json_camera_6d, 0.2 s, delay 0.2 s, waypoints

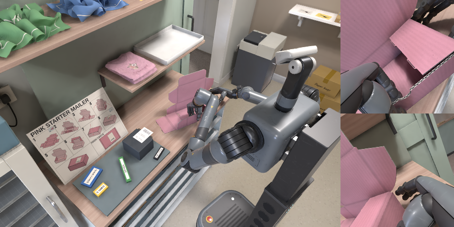R 258 -94 1544, -83 55 1, -42 -64 64, 93, tips 14 -8 122, 29 101 125, 6 102 125, -18 102 121. L 155 18 1464, 10 84 54, 43 45 -78, 0, tips 14 -23 123, 23 -37 119, 6 -39 120, -13 -47 121. Base. Camera 1933, 0 -71 -71
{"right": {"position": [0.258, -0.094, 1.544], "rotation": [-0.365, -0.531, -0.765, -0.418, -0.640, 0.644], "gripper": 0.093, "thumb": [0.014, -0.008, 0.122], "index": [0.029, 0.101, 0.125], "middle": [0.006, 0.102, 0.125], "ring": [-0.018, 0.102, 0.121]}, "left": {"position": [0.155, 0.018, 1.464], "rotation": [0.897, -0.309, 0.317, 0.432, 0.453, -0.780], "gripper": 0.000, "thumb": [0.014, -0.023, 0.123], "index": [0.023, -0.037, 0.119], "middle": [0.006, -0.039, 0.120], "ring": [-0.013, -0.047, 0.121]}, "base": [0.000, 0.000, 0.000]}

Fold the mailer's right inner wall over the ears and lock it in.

{"right": {"position": [0.243, -0.092, 1.547], "rotation": [-0.361, -0.532, -0.766, -0.438, -0.628, 0.643], "gripper": 0.077, "thumb": [0.023, -0.004, 0.123], "index": [0.028, 0.101, 0.125], "middle": [0.006, 0.102, 0.125], "ring": [-0.018, 0.102, 0.121]}, "left": {"position": [0.156, 0.021, 1.469], "rotation": [0.877, -0.339, 0.342, 0.471, 0.454, -0.757], "gripper": 0.000, "thumb": [0.018, -0.045, 0.116], "index": [0.022, -0.024, 0.111], "middle": [0.006, -0.039, 0.119], "ring": [-0.012, -0.048, 0.121]}, "base": [0.000, 0.000, -0.001]}
